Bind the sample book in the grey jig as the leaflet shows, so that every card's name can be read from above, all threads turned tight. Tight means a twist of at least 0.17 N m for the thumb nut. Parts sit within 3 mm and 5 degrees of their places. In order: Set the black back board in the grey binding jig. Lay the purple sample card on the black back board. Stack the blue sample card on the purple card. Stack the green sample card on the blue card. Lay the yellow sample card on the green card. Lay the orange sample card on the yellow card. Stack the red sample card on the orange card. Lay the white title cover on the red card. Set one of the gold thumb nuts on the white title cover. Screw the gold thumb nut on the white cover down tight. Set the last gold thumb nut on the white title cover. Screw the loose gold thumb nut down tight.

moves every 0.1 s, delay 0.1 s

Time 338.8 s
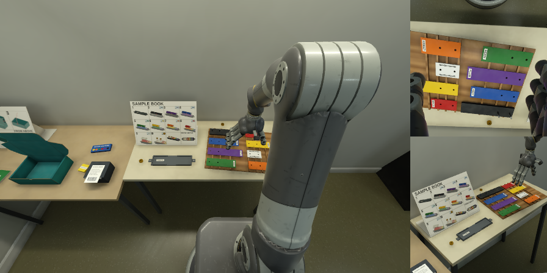C550 R552662377500600500400500501153t500408676i530590678m500590678r470590678e540532300

hold
Ri500503499r500503499
Ri500513494r500513494
Ri500520490r500520490
Ri500527483r500527483
Ri500521485r500521485
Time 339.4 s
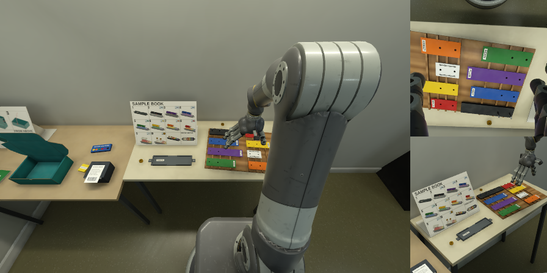C550 R552662377500600500400500501153t500408676i530606671m500590678r470606671e540532300

Ri500513490r500513490
Ri500507494r500507494
hold
Rt500501500m500499500
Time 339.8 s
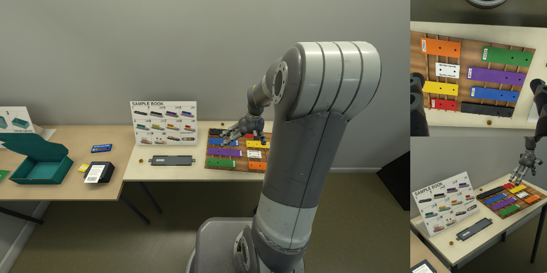C550 R552662377500600500400500501153t500407676i530624658m500590678r470624658e540532300

R505500499t500509500m500491500
R511500498t500512500m500488500
R512500498t500511499m500489499
Rt500509499m500490499
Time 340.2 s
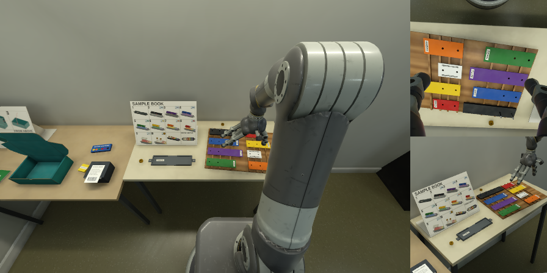C550 R555662377500600500400500501139t500417677i530625657m500579679r470625657e541532300

Rt500507500m500489500
Rt500507500m500488500
Rt500507500m500488500
Rt500507500m500488500
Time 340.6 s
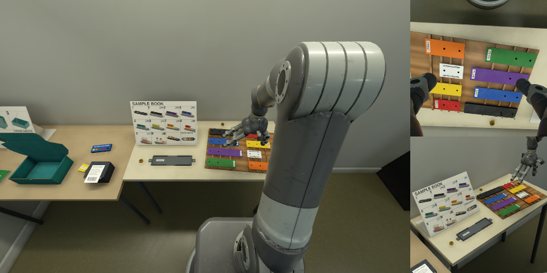C550 R556662377500600500400500501116t500426676i530625657m500565678r470625657e541532300

Rt500508500m500488500
R499501500500502501500t500508499m500488500
R499501499500504502500t500509499m500488500
R498502499500505502500t500509500m500490500
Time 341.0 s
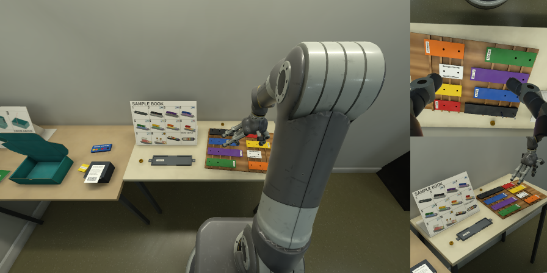C550 R556662377499600500400499503093t500435676i530625657m500551678r470625657e541532300

R497503499500507503500t500510500m500495500
R496504498501509504500t500510500m500496500
R496504498501511505500t500510500m500498500
R495504498500513506500t500511500
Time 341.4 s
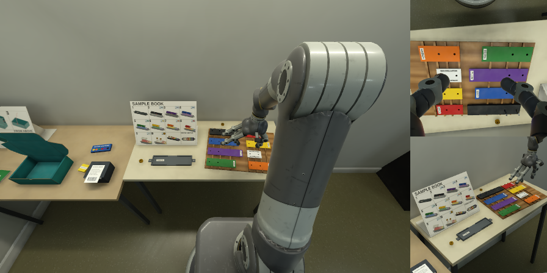C550 R554664376494600501401494515074t500446676i530625657m500543678r470625657e542533300

R494505499500515506500t500502500i500499501m500495499r500499501
R494506499500517507500t500502500i500500501m500499500r500500501
R495505499500518508500t500502500m500498500
R495505499500520508500t500507499i500497503m500492499r500497503
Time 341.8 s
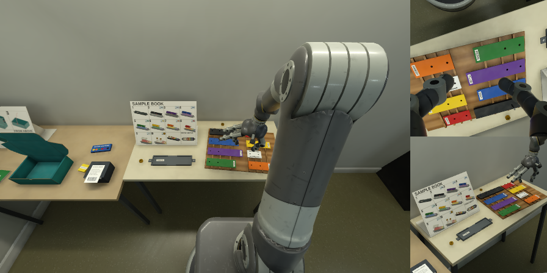C550 R552666376485599504409485538066t500451676i530625657m500540678r470625657e543533301

R494505500500522508500t500501500i500499500m500501500r500499500
R495505501500524509500t500502500i500501499r500501499e510500500
R496505502499526510500i500503497r500503497e511501500
R498504503499527511500i500505496r500505496e509501500
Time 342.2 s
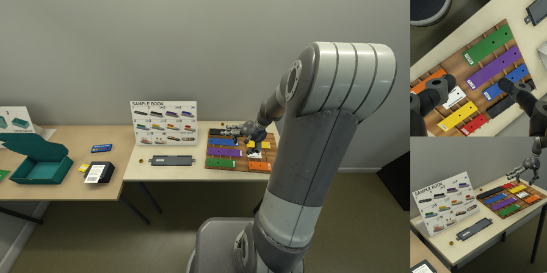C550 R549669376475596510430475567063t500455676i530621660m500540678r470621660e546533301

R499504504498528511500t500501500e509501500
R500504504498530511500i500502498m500501500r500502498
R502504504497531512500
R505503505497533513500
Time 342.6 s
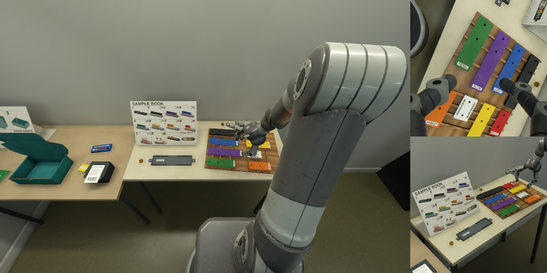C550 R548670378466592521472469591063t500455676i530625657m500541678r470625657e549534301

R507503506497534513500e511501499
R510504505496534513500e513501499
R513504504496535514500e511501499
R516504504496537514500e510501498
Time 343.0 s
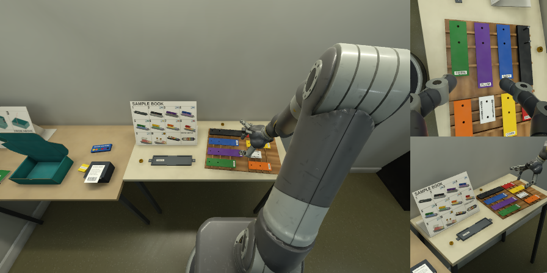C550 R552672381462586534527475593063t500455676i530625657m500542678r470625657e553534302

R519504504495537514500e511501498
R521505503495537514500e511501499
R523506504495537514500e511502499
R525507503495537513500e511502499
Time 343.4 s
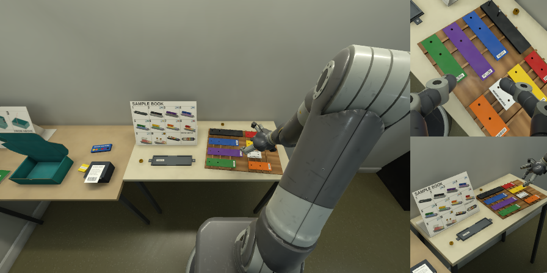C550 R561674383468582548577493563063t500455676i530625657m500542678r470625657e558535301

R527508503495537511500e510502499
R527508503495536510500e510502499
R527509503494535510500e511503500
R527510504494534508500e511504501
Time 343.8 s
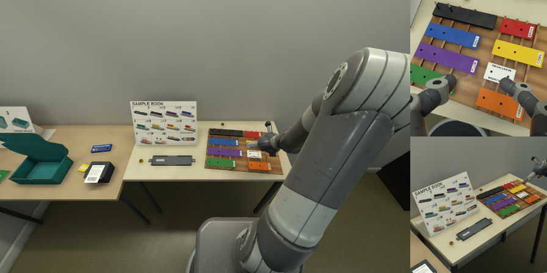C550 R573678384483581555598513511063t500455676i530625657m500542678r470625657e563536301

R526510504494533506500e511504501
R522509504493532506500e510504502
R518507503493529505500e509504502
R513506502493527504500
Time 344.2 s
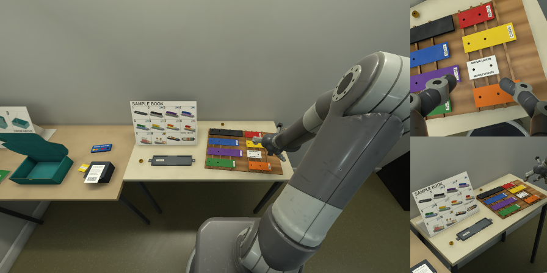C550 R584682386500586551589523461063t500455676i530625657m500542678r470625657e568538302

R509505501493525505500
R505503501493523505500
R504502498493522504500
R499502496493521504500
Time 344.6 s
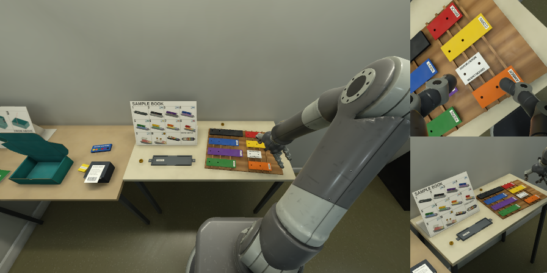C550 R588685385510591539566523428063t500455676i530625657m500542678r470625657e573540302

R496500496493519505500e508504501
R495499495493519506500e513505499
R495499494493518506500e511505500
R491498493493516505500e509505500
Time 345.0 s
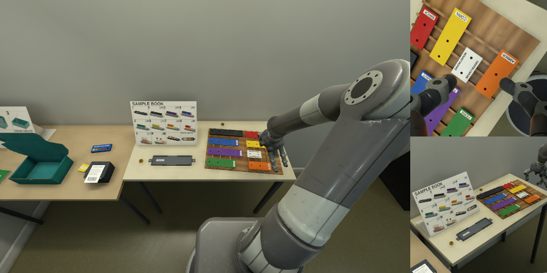C550 R586685383512596526539519410063t500455676i530625657m500542678r470625657e576542303

R489497493493515505500e508504500
R489496493493514505500e508504500
R490496493493513505500e508504500
R489495493494511505500e508504499
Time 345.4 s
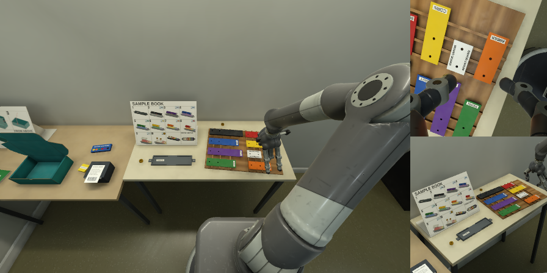C550 R581683379510599513516511402063t500455676i530625657m500542678r470625657e579543303

R489494494495510504500e507503499
R490495495495509504500e506503500
R490495495495508504500e506503500
R491495496495507503500e505503500
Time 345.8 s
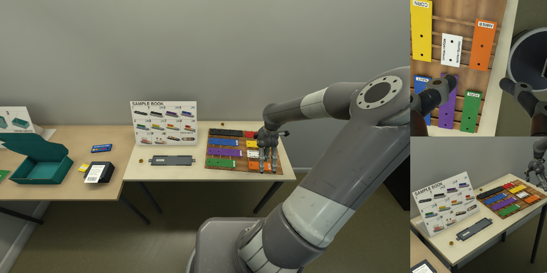C550 R577681377505600504500504400063t500455676i530625657m500542678r470625657e582544302

R492495496496505503500e504503500
R494496496497504503500e504502499
R496497497498503502500e503501500
R497498498498502501500e502501500
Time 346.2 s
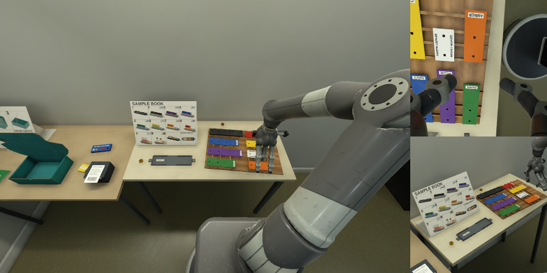C550 R573679375501600499492499400063t500455676i530625657m500542678r470625657e584545302

R497499499499502501500
hold
hold
hold
B506500500
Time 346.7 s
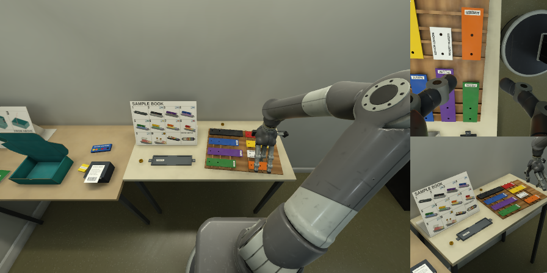C550 R572678374500600498490497401063t500455676i530625657m500542678r470625657e584545302

B520500500
B534500500
B540500499
B535500499
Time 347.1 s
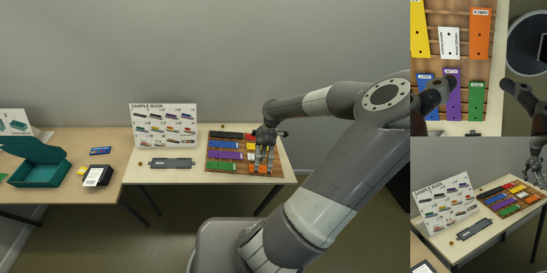C550 R572678374500600498490498401063t500455676i530625657m500542678r470625657e584545302

B523500500
R500498497500500500500
hold
R500499499
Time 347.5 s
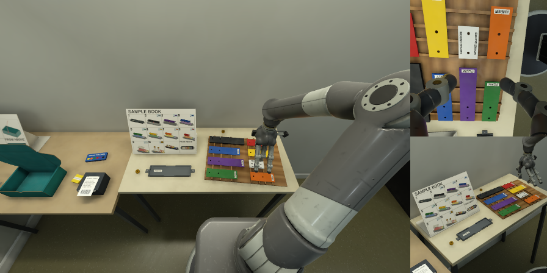C550 R572679374500600497490497401063t500455676i530625657m500542678r470625657e584545301

hold
hold
hold
hold
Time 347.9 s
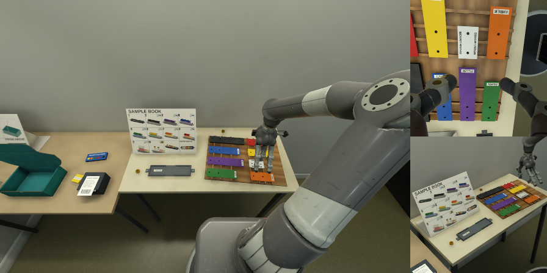C550 R573678374500600497490497401063t500455676i530625657m500542678r470625657e584545301

R495501507e505505505
R490502515e510512510
R485506523e513520518
R481510529e514527524
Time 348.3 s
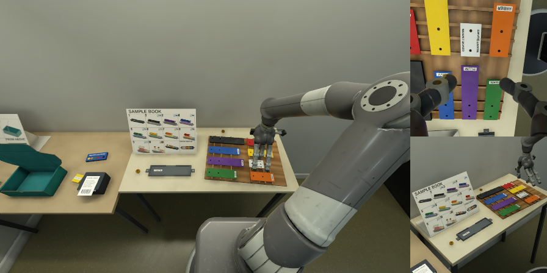C550 R570679377500600497490497401063t500455676i530625657m500542678r470625657e586548304

R478516534e510531531
R476521536e500531536
R475524537
R476526536
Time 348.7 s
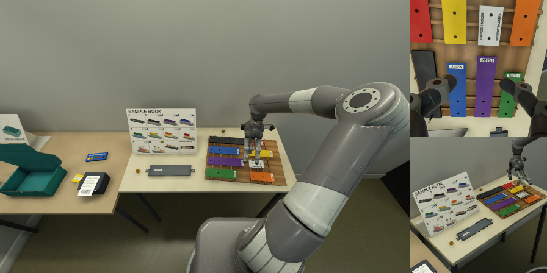C550 R561685392499600496490496401063t500455676i530625657m500542678r470625657e590561317

R477526536
R477526536
R476525536
R476523536
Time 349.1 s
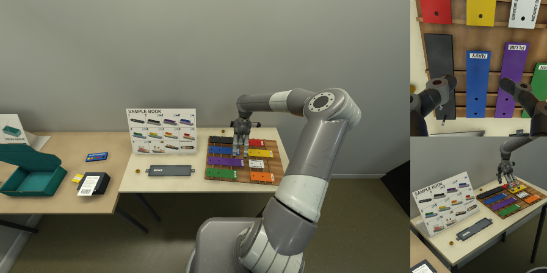C550 R551697408499600496490496401063t500455676i530625657m500542678r470625657e583575333

R477517535e485536524
R480511532e488533519
R485506525e486523515
R488503518
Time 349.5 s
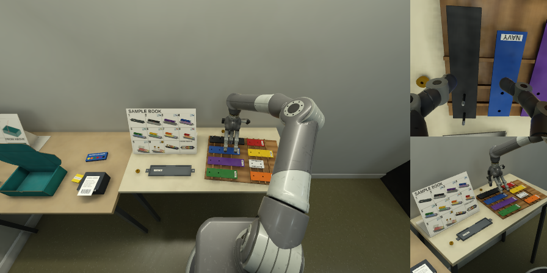C550 R541705422499600496490496401063t500455676i530625657m500542678r470625657e576591344

R493501509
R498499503
hold
hold
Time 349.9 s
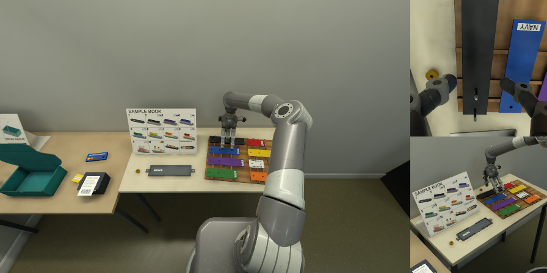C550 R538706427500600497490497401063t500455676i530625657m500542678r470625657e572594347

R500510500
R501521501
R501524500
R500520500
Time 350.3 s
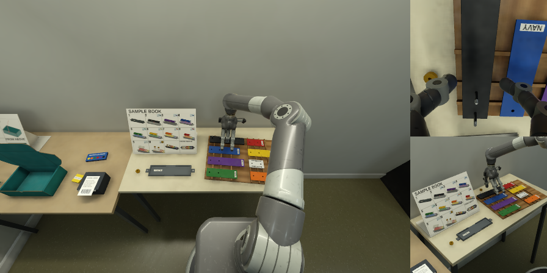C550 R538710428500600497490497401063t500455676i530625657m500542678r470625657e572597348

R500515499
R500511500
R500505501
hold
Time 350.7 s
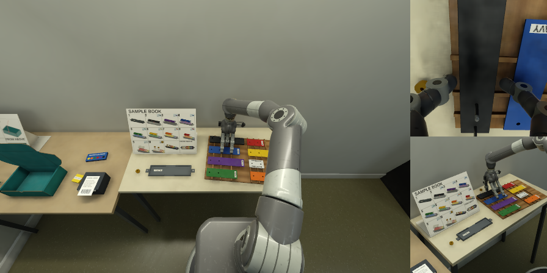C550 R538717428500600497490497401063t500455676i530625657m500542678r470625657e572601349

R500500499
hold
Rt500504500m500496500
Rt500505500
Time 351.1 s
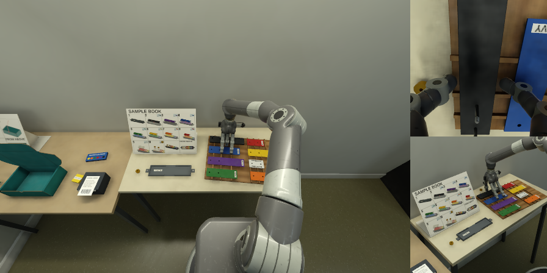C550 R538718428500600497490497401063t500455676i530625657m500542678r470625657e572601349

Rt500505500m500495500
Rt500505500m500495500
Rt500505500m500495500
Rt500501500m500499500
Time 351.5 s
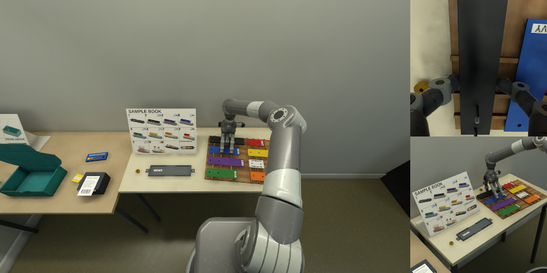C550 R538718428500600497490497401054t500460676i530625657m500537678r470625657e572601349

Rt500504499i500498502m500493499r500498502
Rt500509498i500493506m500486497r500493506
Rt500512497m500482495
R500499500i500492506r500492506
R500498500t500513497i500492506m500482495r500492506
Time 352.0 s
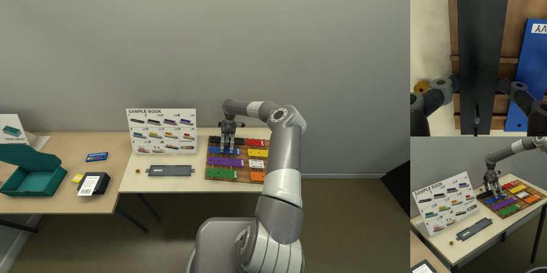C550 R538718428500600497490497401051t500461676i530619662m500535678r470619662e572601349

R500495500i500492506m500482496r500492506
R500492500i500492505r500492505
R500486500i500492505r500492505
R499481498i500492505r500492505
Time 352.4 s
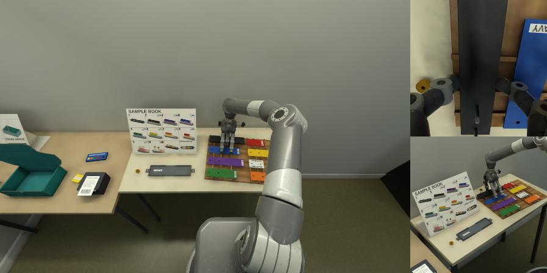C550 R538715427500600497490497401051t500461675i530608669m500535678r470608669e572600349

R495479489i500492505r500492505
R490482478
R484489466
R480496458499499500500
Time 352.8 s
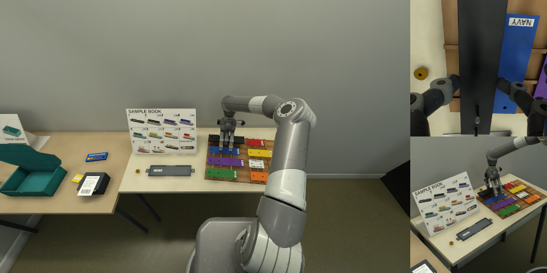C550 R535707421500600498490498401051t500462675i530600674m500535678r470600674e573592346

R476499456e501477490
R474499457499499500500e498479491
R471500460499499500500e492481494
R466500463499498500500e487484497
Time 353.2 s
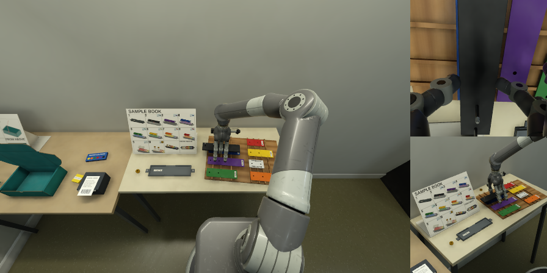C550 R524707402500600498491498400051t500462675i530600675m500535678r470599675e573580341

R461500468e481488500
R457499474499498500500e477492503
R454499483500498500500e473498507
R451499491500498500500
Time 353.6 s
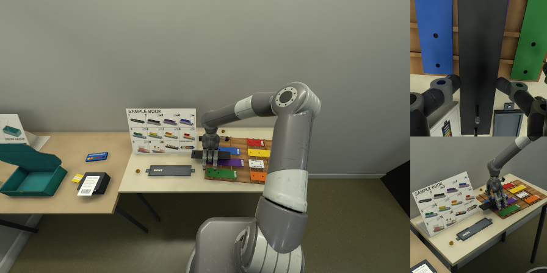C550 R506707389500600497494497400051t500462675i530600675m500535678r470599675e565575341

R450500495499498501500
R450501497499498501500
R450504498500498500500
R450508498
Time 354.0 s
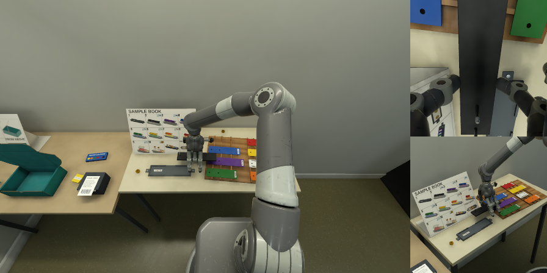C550 R484708387500600497497497400051t500462675i530600675m500535678r470599675e551577345

R451510496
R453510494500499501500e467516506
R456508492e470515504
R462505492501499500500e473512502
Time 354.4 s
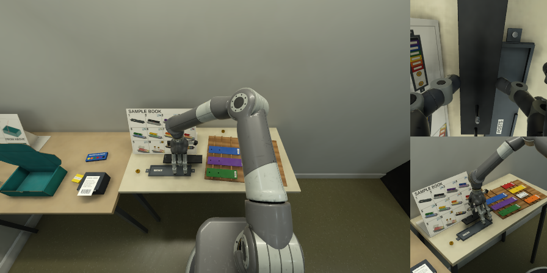C550 R463712385500600496498496400051t500462675i530600675m500535678r470599675e535584349

R471502493501499500500
R479501494
R490500497
R497499499
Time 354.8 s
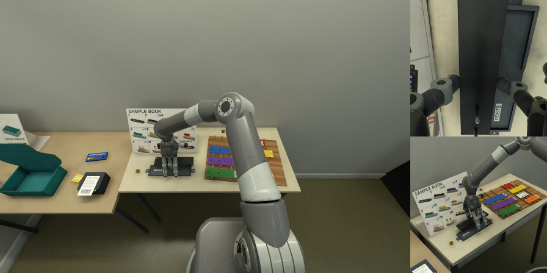C550 R451713382500600497499497400051t500462675i530600675m500535678r470599675e525588350

hold
hold
R498500494500500501500
R495501488499499501500
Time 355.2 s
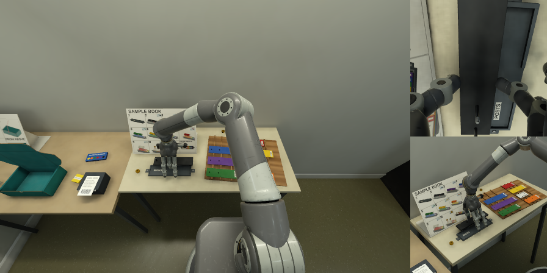C550 R451713382500600497499497400051t500462675i530600675m500535678r470599675e524588349

R493502482
R492503478
R492504480
R494504485
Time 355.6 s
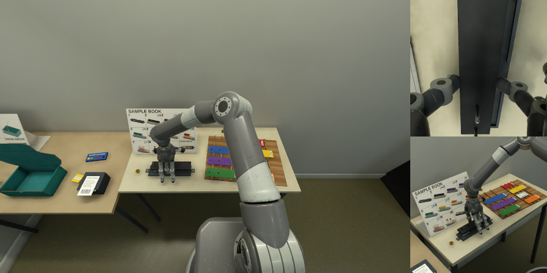C550 R448715374499600496500496400051t500462675i530600675m500535678r470599675e523586349

R497505492
R499506496
R500504498
hold
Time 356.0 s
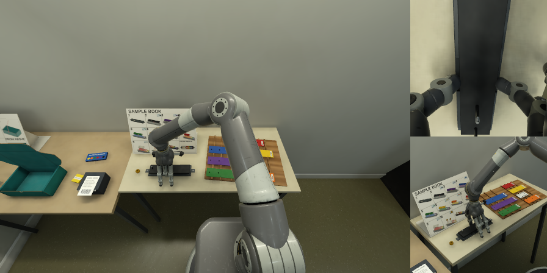C550 R446717371499600496500496400051t500462675i530600675m500535678r470599675e520586348

hold
R501500500
R501501500
R500502500
R500502500
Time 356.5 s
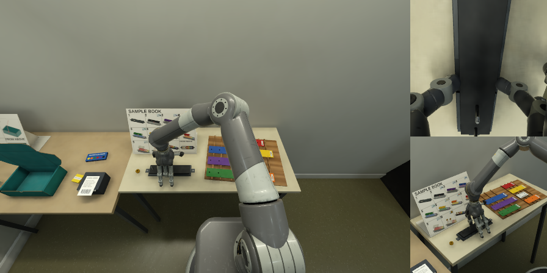C550 R447718371499600496500496400051t500462675i530600675m500535678r470599675e520587348

R500502500
R500502500
hold
R500500500
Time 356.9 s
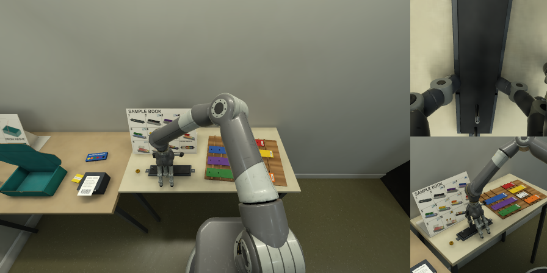C550 R446719371499600496500496400051t500462675i530600675m500535678r470599675e520588348

hold
hold
R500500500t500506499m500490498
Rt500499500m500499500
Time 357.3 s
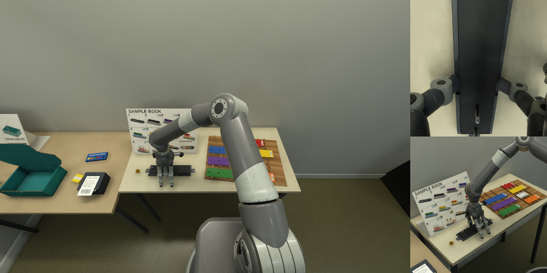C550 R446719371499600496500496400051t500462675i530600675m500535678r470599675e520588349

Rt500498500m500501500
Rt500498500m500503500
Rt500497500m500504500
Rt500494500i500507496m500507500r500507496
